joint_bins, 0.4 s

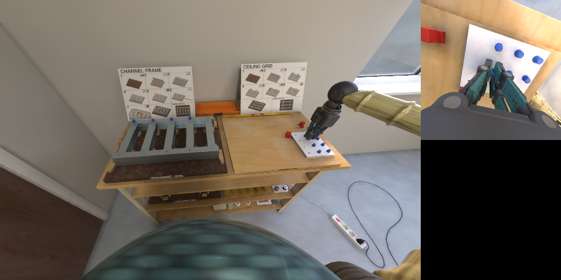R joints 115 77 66 109 95 88 -65, 644 -513 59, 0 0 -100, -100 -10 0, 7. Torso joints 554. Base. Head 0 46. Camera 131 -2 554, 70 0 -72, 0 -100 0

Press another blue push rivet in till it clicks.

132 107 130 133 139 128 152 0 128 128 128 128 128 128
